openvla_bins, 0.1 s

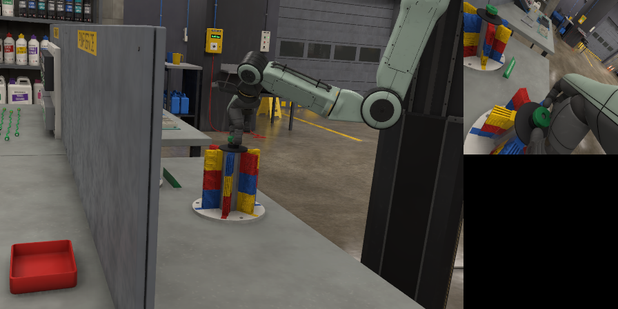R 9 -34 1458, -7 97 23, -11 -23 97, 28, tips 22 23 129, 22 89 130, 8 52 89, -13 48 80. Base. Camera 510, 7 -97 -23

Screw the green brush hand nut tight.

128 128 128 130 101 122 63 128 128 128 128 128 128 128 128 128 128 128 128 128 128 128
